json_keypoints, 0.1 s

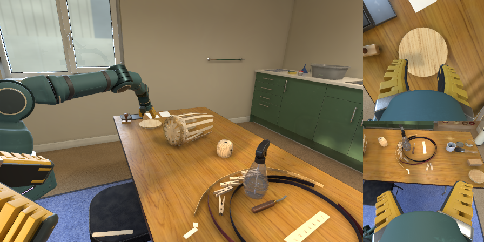R 516 -36 1082, 51 62 -60, 81 -57 11, 87. L 64 915 821, -8 41 -91, 98 18 0, 57. Camera 719 -151 1244, -35 87 -35, 93 38 2
{"right": {"points": [454.2, -110.3, 1153.8, 472.4, -5.9, 1076.1, 559.5, -66.9, 1088.4]}, "left": {"points": [73.0, 865.4, 930.2, 101.5, 922.0, 821.3, 25.6, 907.9, 821.4]}}

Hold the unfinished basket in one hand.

{"right": {"points": [454.2, -110.2, 1153.8, 472.5, -5.9, 1076.0, 559.5, -66.8, 1088.3]}, "left": {"points": [72.9, 867.2, 927.0, 101.3, 924.1, 818.4, 26.5, 910.2, 818.2]}}
